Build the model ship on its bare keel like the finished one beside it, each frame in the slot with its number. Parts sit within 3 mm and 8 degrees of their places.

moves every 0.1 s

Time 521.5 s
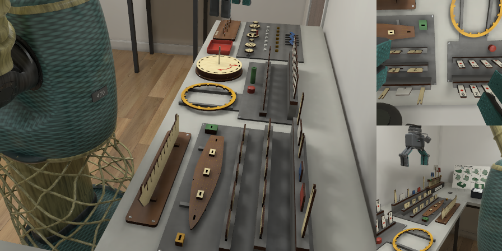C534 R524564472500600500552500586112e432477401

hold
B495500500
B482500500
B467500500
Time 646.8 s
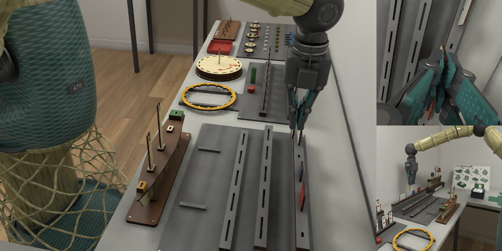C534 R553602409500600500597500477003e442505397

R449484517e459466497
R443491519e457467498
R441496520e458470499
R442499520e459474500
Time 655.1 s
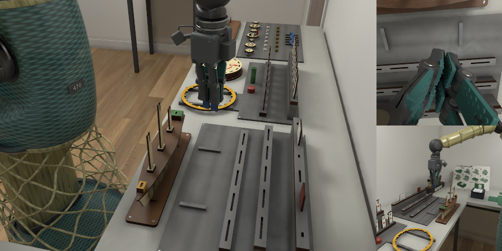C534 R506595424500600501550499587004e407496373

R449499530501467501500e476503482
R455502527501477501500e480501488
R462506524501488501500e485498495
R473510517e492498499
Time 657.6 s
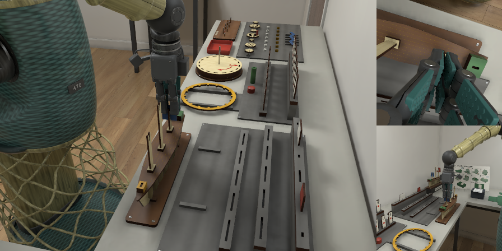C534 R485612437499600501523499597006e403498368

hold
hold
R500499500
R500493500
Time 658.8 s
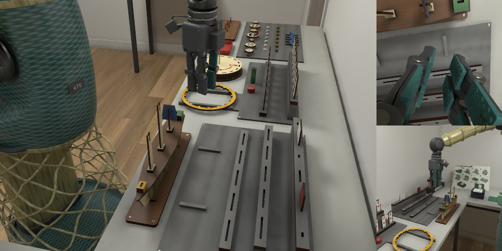C534 R508594434499600501567500574022e409491382

R556505494499534500500e539501532
R557508494499534499500e540505533
R556511494499534499500e540509532
R555515494499534499500e541513531
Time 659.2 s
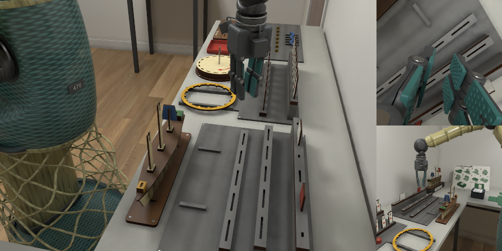C534 R529597432499600501593501537022e427494395

R555517494499533499500e542516530
R553521494500532499500e542521528
R550525494500529498500e540526525
R543528494499518498500e536529517
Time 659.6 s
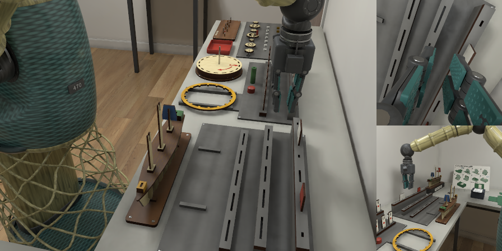C534 R555606429499600501599501484022e446503408

R534530496499507499500
R520529498
R508527499
R501519499500500499500
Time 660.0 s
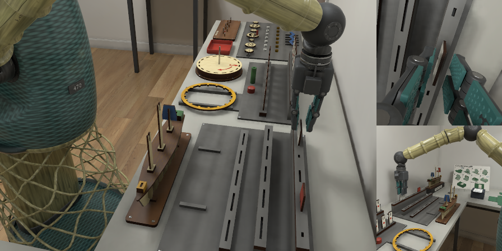C534 R565617428499600500597501477022e456513410

R499512500
R499506501
hold
hold
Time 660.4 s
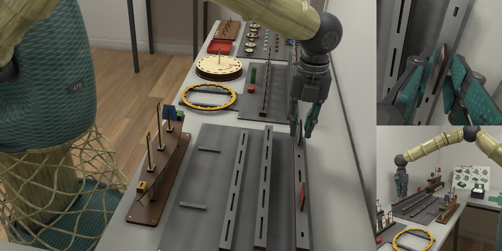C534 R565621428499600501597501477022e457514410

R500500500
hold
hold
R500500500500500500478
hold
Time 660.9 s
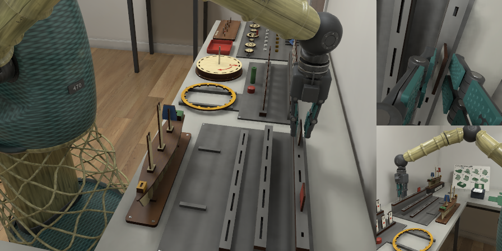C534 R565622427499600501597501477012e457514410

hold
hold
hold
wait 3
R500493500
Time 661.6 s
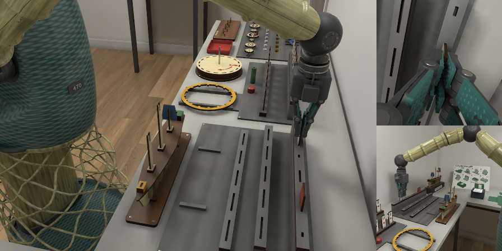C534 R565621427499600501597501477004e457514410

R500485500e496495499
R500473501e493491499
R497465500500498500500e489487499
R485458498500489500500e478479492
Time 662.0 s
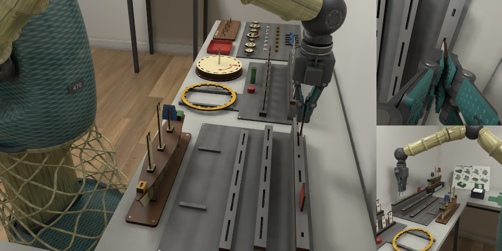C534 R565611427499600500598501478004e453510410

R472454496500479500500e468473483
R458458495500471500500e459472474
R450466494500466500500e454475467
R445472494500465501500e451480463
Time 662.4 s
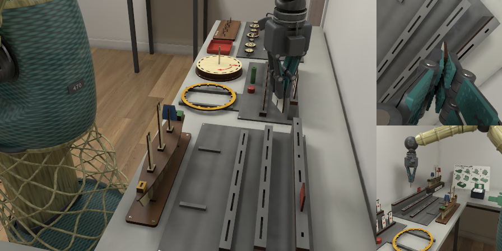C534 R545592425501600500597499525004e436498400

R443476493500465501500e451484462
R441480493500464501500e451489461
R440483494500464502500e450494461
R440486493500465502500e451499461
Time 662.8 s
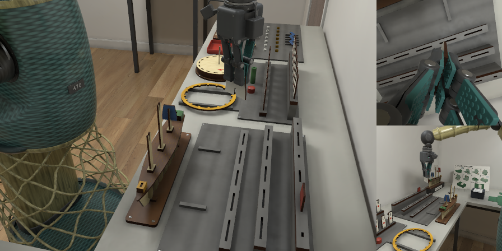C534 R523584423501600500575499567004e414493383

R439488493501465502500e450504460
R439490493501465501500e450508461
R440494493500468501500e452511464
R446498494500478501500e457509472
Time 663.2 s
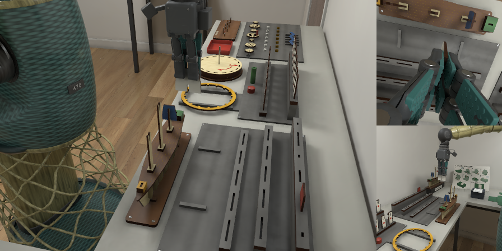C534 R494579419501600501529499596004e391495366

R454502496500489502500e463506480
R467507497500496502500
R478512498
R490513499
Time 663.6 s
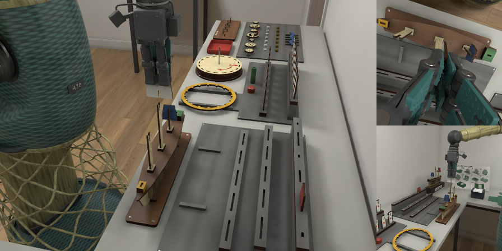C534 R481583418500600501523499597004e379497360

R497510500
R500505501500500500500
hold
R500500500
hold
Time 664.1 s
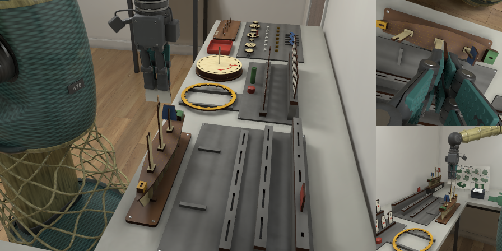C534 R480585418500600501523499597004e379498360

hold
hold
R500504501
R499508501
R500512500
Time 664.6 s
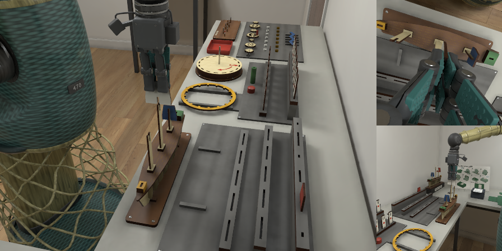C534 R480586418500600501523499597004e379498360

R500513500e505505496
R500513500e505505496
R500512500e504503498
R500511501e504503499
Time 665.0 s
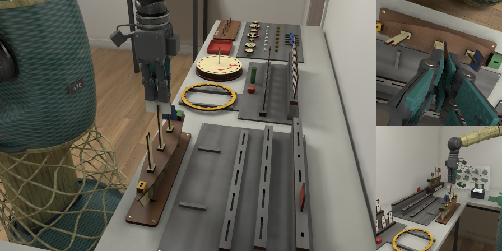C534 R480592418499600501523499597004e381499358

R500509501
R500505500
hold
R500500501
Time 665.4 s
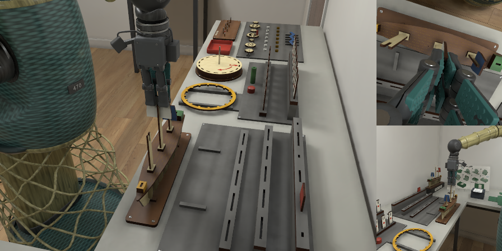C534 R480595418500600501523499597004e382500358

hold
R500500500500500500510
hold
hold
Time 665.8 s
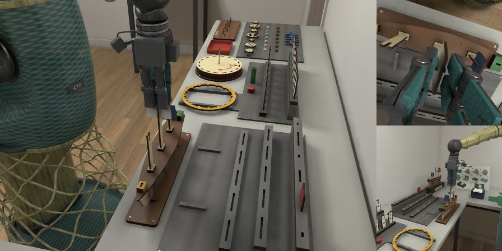C534 R480595418500600501523499597016e382500358

hold
R500499501
R500493501
R501485500
R505479497500501500500
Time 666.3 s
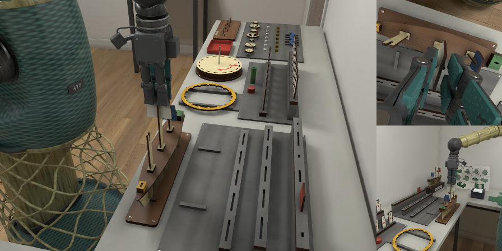C534 R480592418500600501523499597016e381499359

R512478493500504500506e501496504
R526485485500514501500e511496507
R539494477500524500500e522495512
R547503473499530500500e529495515
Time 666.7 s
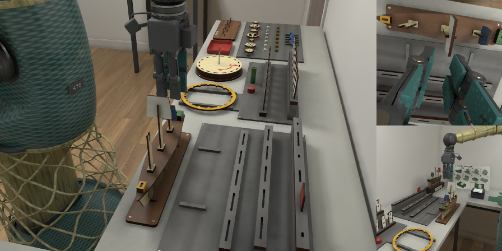C534 R491585411499600501542499591022e385497362

R550508470499534500500e534496517
R551513470499535500500e537499517
R550516470499535499500e538502517
R549519470499535499500e540504517
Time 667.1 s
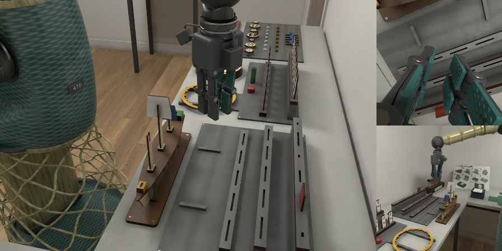C534 R513590398499600501581501558022e402497369

R549520471499535499500e541507517
R548523471499534499500e543511516
R547525472499534499500e543515515
R546527472499534499500e544519515
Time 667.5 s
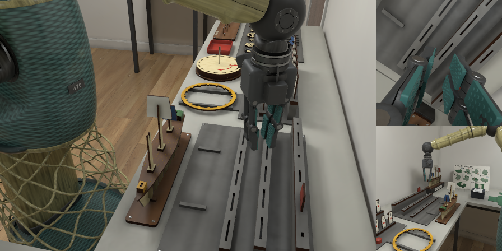C534 R533600385499600501599501510022e421502376

R545530473499531499500e543524513
R539532477499521499500e538528507
R531533481499510499500
R519532488
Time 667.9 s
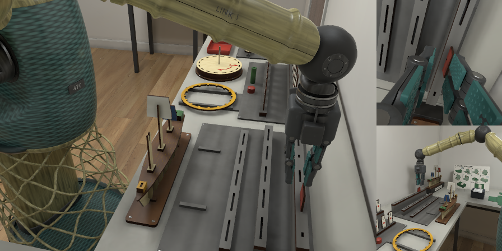C534 R550613375499600501597501478022e438514379

R509529496
R502521500
R500513500
R500505500
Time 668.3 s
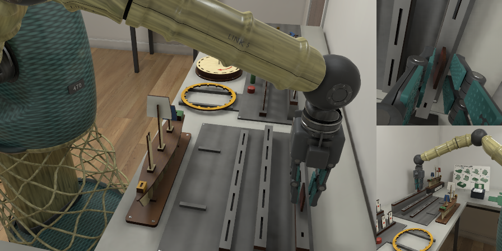C534 R553623374499600500597501477022e442519379

hold
hold
R499500500
R500500500500500500478
R500500500
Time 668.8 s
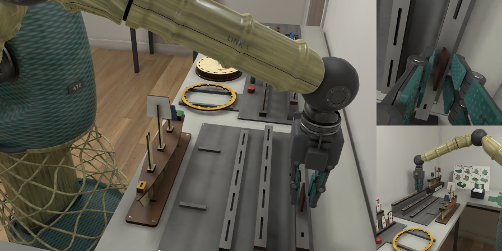C534 R553623374500600500597500478022e442519379

hold
hold
hold
hold
R500493500
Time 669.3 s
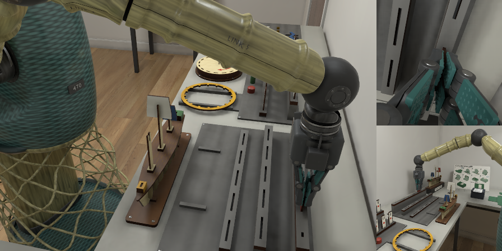C534 R553623374500600500597500478004e442519379

R500486500e496497499
R500476501e494493499
R498470501500499500500e492489501
R489467504500493500500
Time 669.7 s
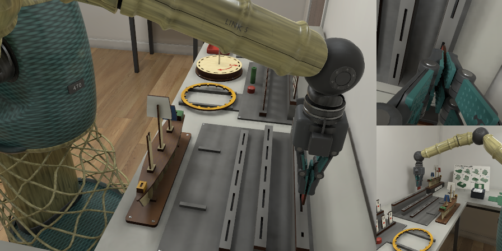C534 R552614374500600500598500478004e439515379

R477467508500485500500
R463468512500475500500
R453471515501467501500e453479480
R448476517501464501500e449485475
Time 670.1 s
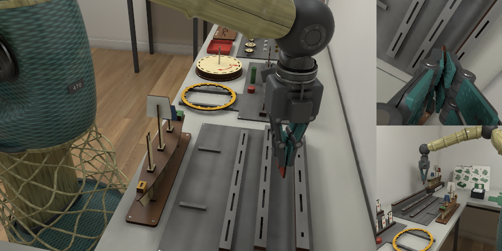C534 R541602378501600499600499506004e423505374

R447480517501463501500e449488475
R446483518500462501500e450492476
R445485519500462501500e450496476
R444487518501462501500e451500476
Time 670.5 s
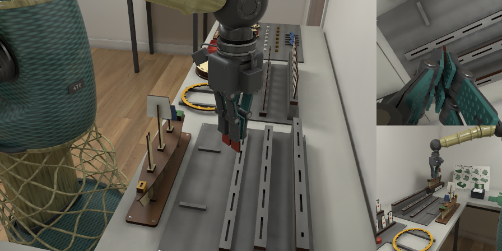C534 R514592386501600500577499564004e400501364

R444489518501463501500e452504476
R444492518501464501500e453508477
R446494518500467501500e456509479
R452498516500477501500e463508484
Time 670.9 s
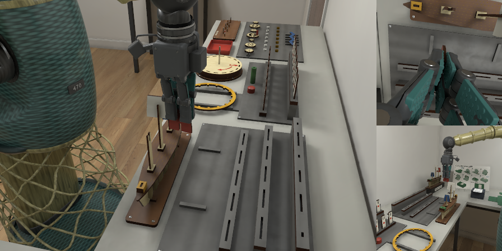C534 R490588394501600500533499594004e379503354

R459502514501489501500e469505490
R471507510501496502500e480504494
R482511506e490503496
R492512503500500501500e498503497
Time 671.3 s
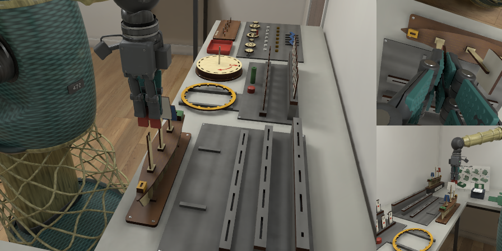C534 R477590398500600501523499597004e369505351

R498509501
R500505501
hold
hold
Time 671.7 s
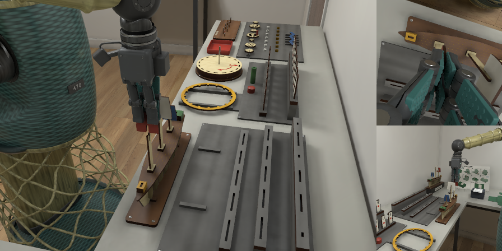C534 R476593399500600501523499597004e370505351

hold
R500504500
R500509500
R500512501
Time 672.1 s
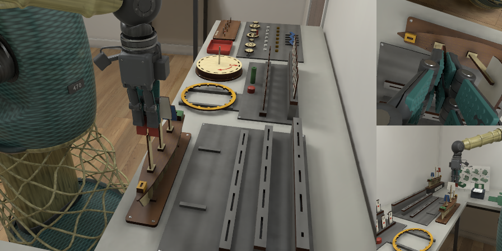C534 R476596399500600501523499597004e370506350

R500513501
R500513500
R500511500
R500510501e504504497
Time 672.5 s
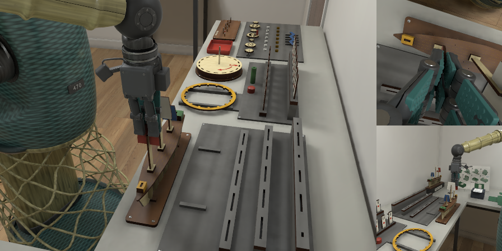C534 R476601399500600501523499597004e372507350

R500509501e504505497
R500506500
hold
hold
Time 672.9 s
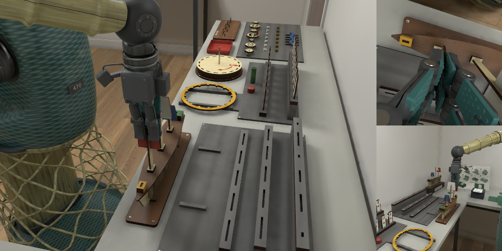C534 R476603399500600501523499597004e373508349

R500500501500500500510
hold
R500500500
hold
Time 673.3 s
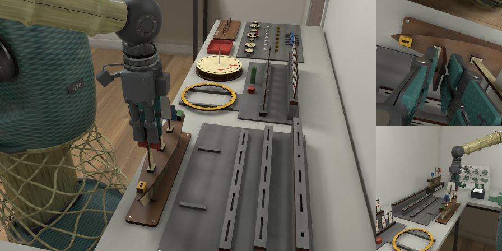C534 R476603399500600501523499597016e373508349

R500498500
R500492500
R500483501
R497469503e490492506
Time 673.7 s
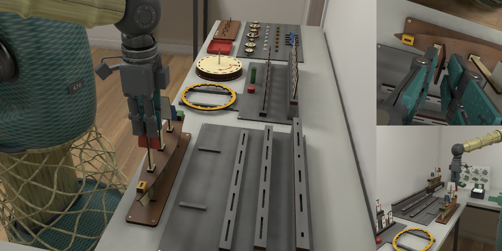C534 R476598399500600501523499597016e371507350

R493458506500500500540e484490507
R488453509499500500540e480489508
R484456511500500501540e480489508
R484465512500500501540e482491507
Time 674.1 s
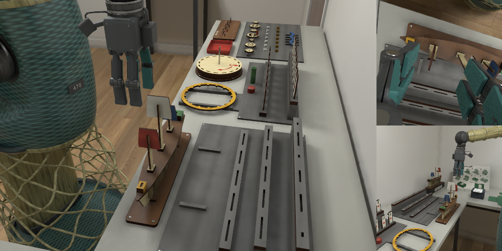C534 R470579403500600501523499597063e363502353

R486476511500500501540
R490488508500500501540
R494497505500500500518
hold
